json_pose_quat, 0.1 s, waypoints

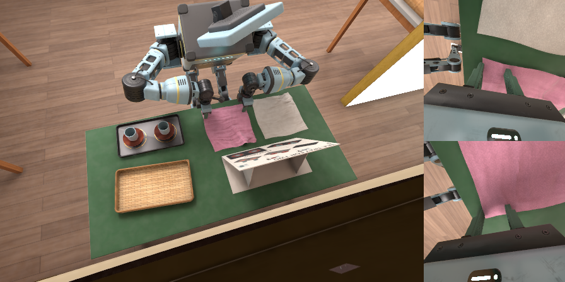R 400 -119 13, 0 0 -100, 100 -2 0, 45. L 402 104 13, 0 0 -100, 100 -3 0, 45. Base. Camera 989 -262 999, -38 13 -91, 23 97 4
{"right": {"position": [0.400, -0.119, 0.013], "rotation": [0.002, 0.714, 0.701, 0.000], "gripper": 0.045}, "left": {"position": [0.402, 0.104, 0.013], "rotation": [0.000, -0.718, -0.696, -0.001], "gripper": 0.045}, "base": [0.000, 0.000, 0.000]}

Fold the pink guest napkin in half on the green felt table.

{"right": {"position": [0.400, -0.119, 0.007], "rotation": [0.003, 0.714, 0.701, 0.001]}, "left": {"position": [0.402, 0.104, 0.009]}}
